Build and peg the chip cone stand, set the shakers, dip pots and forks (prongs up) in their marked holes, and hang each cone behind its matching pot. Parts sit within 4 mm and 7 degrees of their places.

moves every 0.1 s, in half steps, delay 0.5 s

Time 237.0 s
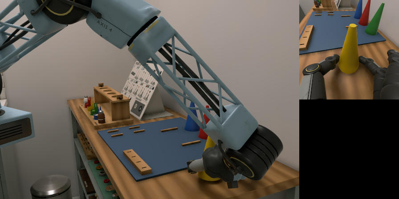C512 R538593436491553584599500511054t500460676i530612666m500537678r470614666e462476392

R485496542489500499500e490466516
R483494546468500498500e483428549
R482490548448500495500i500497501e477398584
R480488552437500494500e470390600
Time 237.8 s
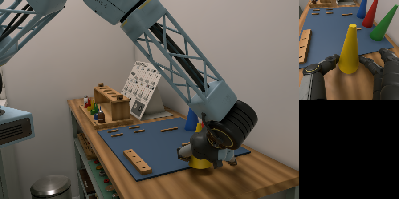C512 R532591452492570571599500511054t500460676i530596676m500537678r470599675e458458404

R489494531451500496500e486460605
R489496531453500496500e492472603
R491498527456500496500e495482601
R490500526456500496500e498490601
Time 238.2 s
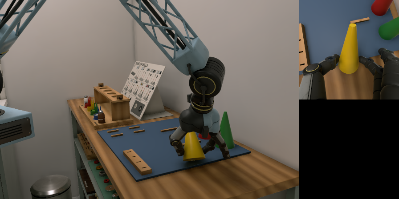C512 R529589460496593535599500511054t500460676i530594676m500537678r470599675e452441425

R493502526455498495500e500498600
R494504525455498495500e504508596
R493506523455500495500e509516592
R491508527449500494500e516528594
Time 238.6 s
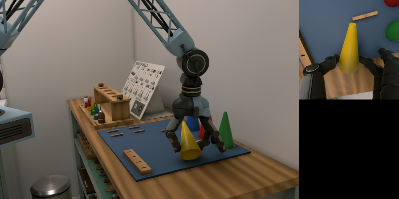C512 R527588466499600503599500510054t500460676i530594676m500537678r470599675e450434446

R491512530439500494500e530548599
R493520526438500493500e538566603
R500528516444500493500e536574604
R499524506461500495500
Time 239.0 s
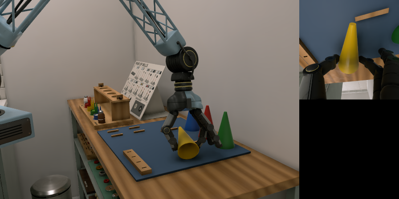C512 R525589471503596473599500511054t500460676i530594676m500537678r470599675e450435465

hold
R500506497494500502500
hold
R500506497m500482496
